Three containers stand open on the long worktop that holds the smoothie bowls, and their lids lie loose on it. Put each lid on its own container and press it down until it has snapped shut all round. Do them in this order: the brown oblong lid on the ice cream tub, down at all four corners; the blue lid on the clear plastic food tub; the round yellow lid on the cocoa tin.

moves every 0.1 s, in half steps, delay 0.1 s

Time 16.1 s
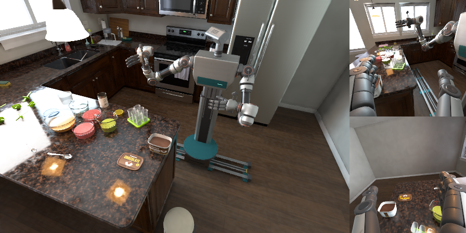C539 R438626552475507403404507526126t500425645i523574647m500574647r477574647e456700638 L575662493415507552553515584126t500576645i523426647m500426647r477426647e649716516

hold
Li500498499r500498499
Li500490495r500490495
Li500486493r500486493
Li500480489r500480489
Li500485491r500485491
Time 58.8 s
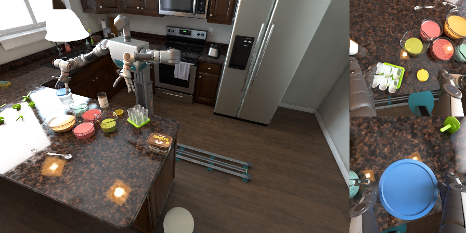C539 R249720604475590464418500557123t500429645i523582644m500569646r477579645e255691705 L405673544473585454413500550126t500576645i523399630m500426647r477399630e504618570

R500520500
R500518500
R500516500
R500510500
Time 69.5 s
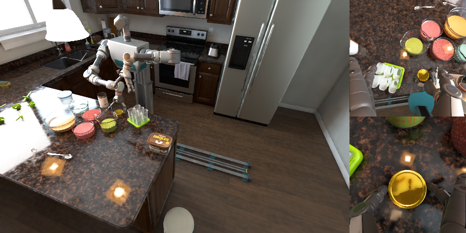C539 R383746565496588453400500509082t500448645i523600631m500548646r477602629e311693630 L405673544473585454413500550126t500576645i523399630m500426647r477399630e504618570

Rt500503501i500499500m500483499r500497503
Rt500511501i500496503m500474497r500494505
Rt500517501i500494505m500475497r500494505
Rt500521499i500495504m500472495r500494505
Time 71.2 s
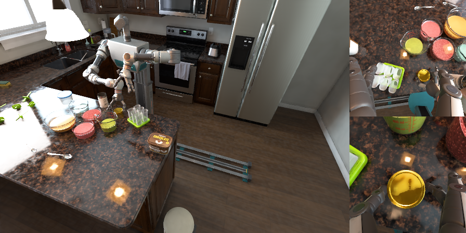C539 R382739565496588453400500509078t500447645i523587641m500543647r477580645e309690630 L405673544473585454413500550126t500576645i523399630m500426647r477399630e504618570

R469402508i500496502r500499500e468456490
R467396507i500497502e468450490
R467396507t500515500i500499500e469450492
R465408508t500520499i500499500m500472495
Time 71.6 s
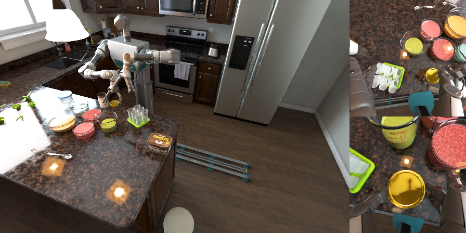C539 R375719566496588453400500509078t500447645i523584643m500543647r477577645e302681628 L405673544473585454413500550126t500576645i523399630m500426647r477399630e504618570

R457424510t500521499m500470494
R440450514t500521499i500497501
R422478519i500497501
R409500523i500496502
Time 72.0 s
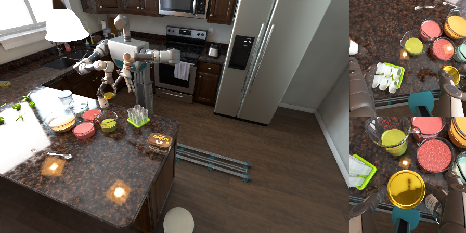C539 R365702569496588453400500509078t500448645i523582643m500543647r477577645e293672629 L406673544473585454413500550126t500576645i523399630m500426647r477399630e504618570

R407510523e428512557
R428512517
R453508511
R479506506
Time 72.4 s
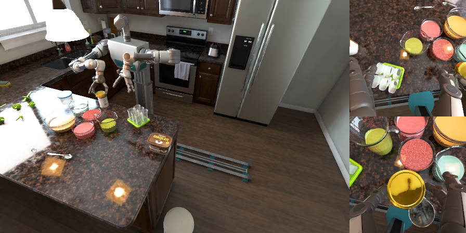C539 R346703573496588453400500509078t500448645i523578645m500543647r477577645e279674640 L405673544473585454413500550126t500576645i523399630m500426647r477399630e504618570

hold
hold
hold
R496504518506500498500
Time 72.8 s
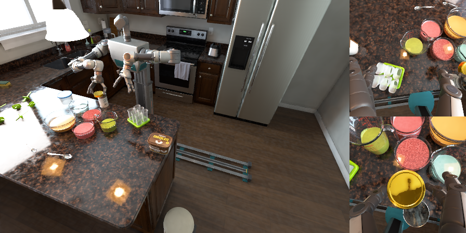C539 R344704574496588453400500509078t500448645i523578645m500543647r477577645e276674642 L405673544473585454413500550126t500576645i523399630m500426647r477399630e504618570

R492508539510500499500
R489512557514500498500
R487516568516500498500
R487520559514500498500
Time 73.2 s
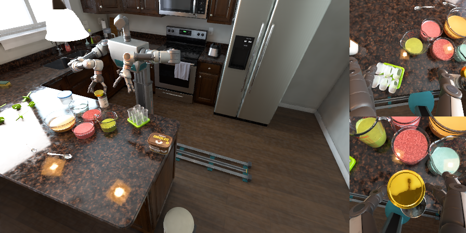C539 R342705582497591459400500509078t500448645i523578645m500543647r477577645e274675645 L405673544473585454413500550126t500576645i523399630m500426647r477399630e504618570

R491524544512500499500
R497528526508500500500
R499528511
R499522502
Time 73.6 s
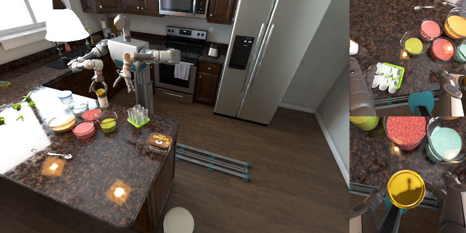C539 R340711592497594467400500509078t500448645i523578645m500543647r477577645e271678649 L405673544473585454413500550126t500576645i523399630m500426647r477399630e504618570

R500514500
R501508502
R501506504
R501504504
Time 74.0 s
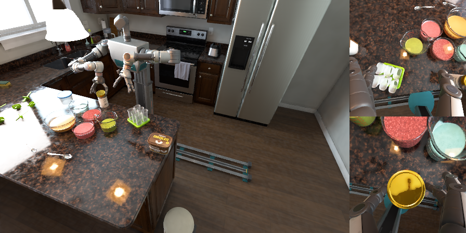C539 R340714593497594467400500509078t500448645i523578645m500543647r477577645e271680651 L405673544473585454413500550126t500576645i523399630m500426647r477399630e504618570

R501502504
R499502502
R499502502496500501500
R501504504490500501500
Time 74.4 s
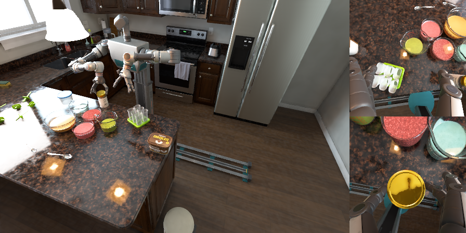C539 R340715593497594467400500509078t500448645i523578645m500543647r477577645e270680651 L405673544473585454413500550126t500576645i523399630m500426647r477399630e504618570

R501504504486500502500
R501504504486500502500
R499504504486500502500
R499504502490500501500
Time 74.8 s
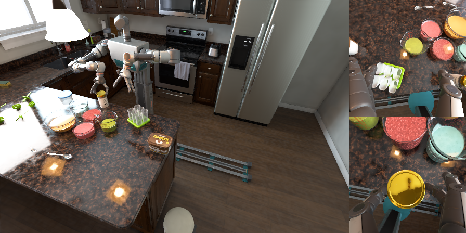C539 R340716594496591459400500509078t500448645i523578645m500543647r477577645e269681653 L405673544473585454413500550126t500576645i523399630m500426647r477399630e504618570

R500504500494500500500
hold
hold
hold
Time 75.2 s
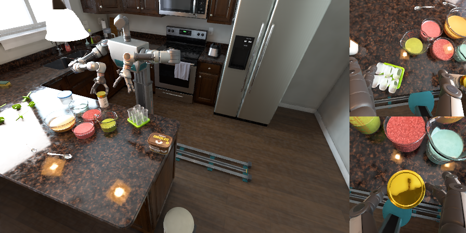C539 R340716594496588454400500509078t500448645i523578645m500543647r477577645e268682655 L405673544473585454413500550126t500576645i523399630m500426647r477399630e504618570

R500506500t500510500m500485498
R500512500t500499500m500500501
Rm500501500
R500500500t500498500m500501500
R500488500m500501500
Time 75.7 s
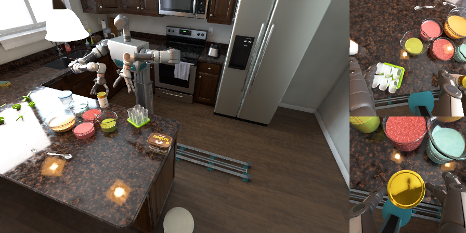C539 R340718594496589454400500509082t500446645i523578645m500545647r477577645e268683656 L405673544473585454413500550126t500576645i523399630m500426647r477399630e504618570

R500476500t500498501m500502500
R500470500t500498501
R500472500i500503499m500502500r500503499
R500484500t500498500i500513492m500507500r500513493
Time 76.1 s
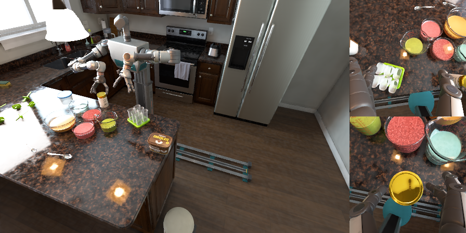C539 R340714594496588454400500509085t500444645i523578645m500547647r477577645e268680654 L405673544473585454413500550126t500576645i523399630m500426647r477399630e504618570

Ri500517489m500507500r500517491
Ri500516489r500516490
Rt500501500i500513491r500512491
Ri500509494r500505496
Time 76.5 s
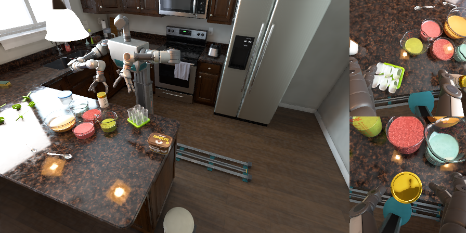C539 R340712594496588454400500509093t500442645i523593636m500553647r477594636e268679654 L405673544473585454413500550126t500576645i523399630m500426647r477399630e504618570

Ri500505496
Rt500504500i500503497m500491500r500507494
Rt500523500m500480500r500506494
Rt500523500i500504496m500480500
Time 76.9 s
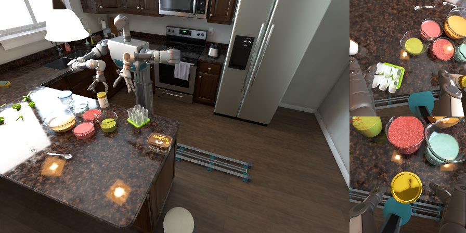C539 R340712594496588454400500509091t500444646i523600631m500552647r477599633e268679654 L405673544473585454413500550126t500576645i523399630m500426647r477399630e504618570

Rt500519499m500485499r500504496
Rr500505495
Ri500504496m500497500
hold
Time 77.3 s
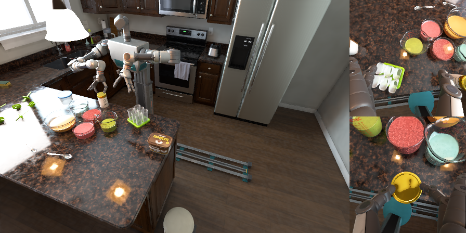C539 R340712594496588454400500509050t500465645i523601631m500532646r477601631e268679654 L405673544473585454413500550126t500576645i523399630m500426647r477399630e504618570

Rr500504496
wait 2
R502512499
R504524499e504520507
R501526498
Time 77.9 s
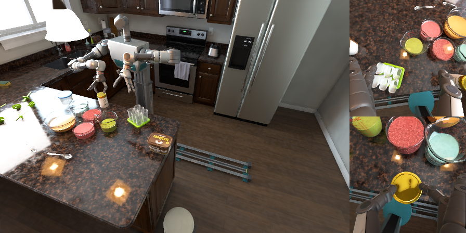C539 R340713594496588454400500509047t500467645i523601631m500531647r477602630e268680654 L405673544473585454413500550126t500576645i523399630m500426647r477399630e504618570

R499524498
R499532496m500499500
R498538494t500500501m500498501
R496540495m500496502
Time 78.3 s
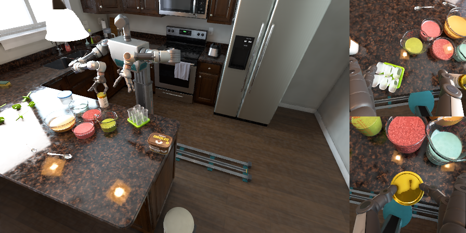C539 R341715594496588452400501509047t500468644i523601631m500533646r477602630e269682655 L406673545473585454413500550126t500576645i523399630m500426647r477399630e504618570

R496536495t500499503m500494503
R497522497t500498504m500492503
R497508497m500492503
R499494496
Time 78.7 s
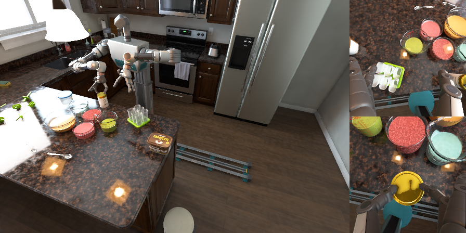C539 R341714594496588452400501509047t500468645i523601631m500532647r477602630e268682655 L406673545473585454413500550126t500576645i523399630m500426647r477399630e504618570

R499484498t500500498m500500498
R500484500t500501496m500504497
R502492501t500501497m500504498
Rt500500499
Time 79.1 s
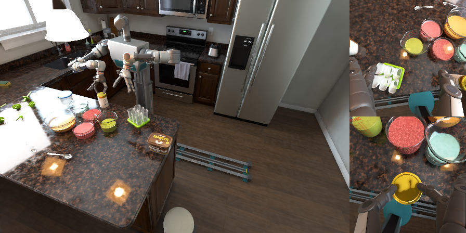C539 R340712594496588454400500509044t500467646i523601630m500529647r477602630e269680654 L405674544473585454413500550126t500576645i523399630m500426647r477399630e504618570

hold
R498498499t500496501i500503497m500504501r500502498
R500480500t500491500m500509500
R500458500t500486500m500514500
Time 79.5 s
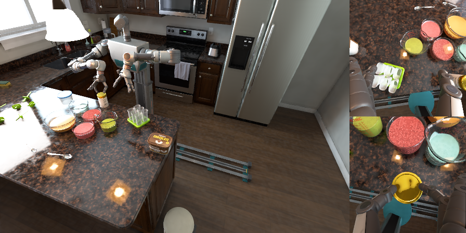C539 R340711594496588454400500509047t500467645i523601630m500531646r477602630e269680654 L405673544473585454413500550126t500576645i523399630m500426647r477399630e504618570

R500430500t500483500m500517500
R500408500t500481500m500519500e492420471
R500400500t500481500m500519500e486386473
R500402500t500481500m500519500e490388480
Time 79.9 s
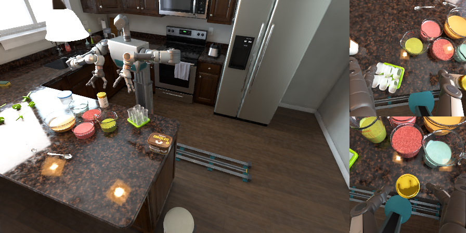C539 R340697594496588453400500509081t500451645i523601630m500549647r477601630e268670649 L405673544473585454413500550126t500576645i523399630m500426647r477399630e504618570

R500424500t500481500m500518500e492408492
R500450500t500487500
R499476498
R499494498t500495500
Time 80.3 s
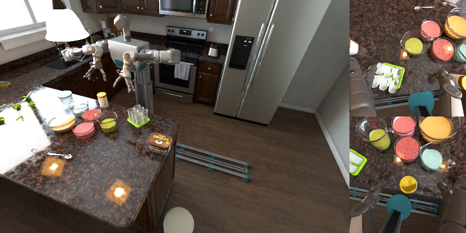C539 R340680594496588454400500509126t500429645i523601630m500572647r477601630e266650646 L405673544473585454413500550126t500576645i523399630m500426647r477399630e504618570

hold
hold
hold
hold
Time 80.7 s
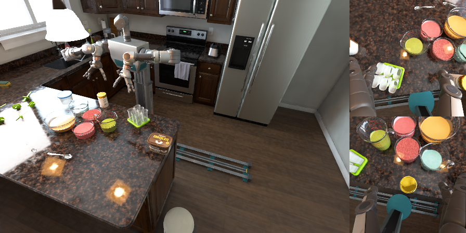C539 R340679594496589454400500509126t500424645i523601630m500574647r477601630e267649646 L405673544473585454413500550126t500576645i523399630m500426647r477399630e504618570

hold
hold
hold
hold
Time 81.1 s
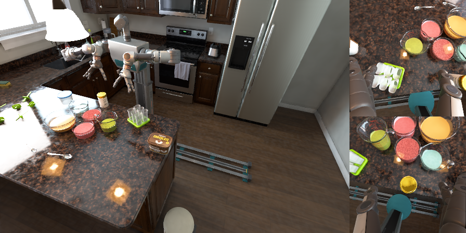C539 R340679594496589454400500509126t500424645i523601630m500574647r477601630e267650646 L405673544473585454413500550126t500576645i523399630m500426647r477399630e504618570

hold
hold
hold
hold
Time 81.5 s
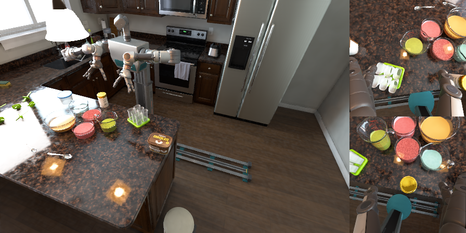C539 R340679594496589454400500509126t500424645i523601630m500574647r477601630e267650646 L405673544473585454413500550126t500576645i523399630m500426647r477399630e504618570

hold
Rr500502498
hold
Ri500502498
done
